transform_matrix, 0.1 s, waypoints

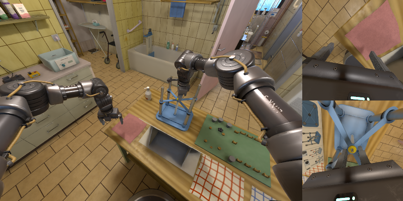R 677 -223 198, 1 -1 -100, 99 -15 1, 34. L 562 228 107, 0 0 -100, 0 -100 0, 110. Base. Camera 132 -4 729, 71 -3 -71, -5 -100 0
right matrix: 0.151 0.988 0.007 0.677 0.988 -0.151 -0.006 -0.223 -0.005 0.008 -1.000 0.198; gripper: 0.034
left matrix: 1.000 0.000 -0.001 0.562 0.000 -1.000 0.000 0.228 -0.001 0.000 -1.000 0.107; gripper: 0.110
base: 0.000 0.000 0.000

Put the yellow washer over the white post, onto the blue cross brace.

right matrix: 0.152 0.988 0.011 0.673 0.988 -0.152 -0.015 -0.228 -0.013 0.013 -1.000 0.233
left matrix: 1.000 0.000 -0.001 0.563 0.000 -1.000 0.000 0.227 -0.001 0.000 -1.000 0.108
base: 0.001 0.000 0.000
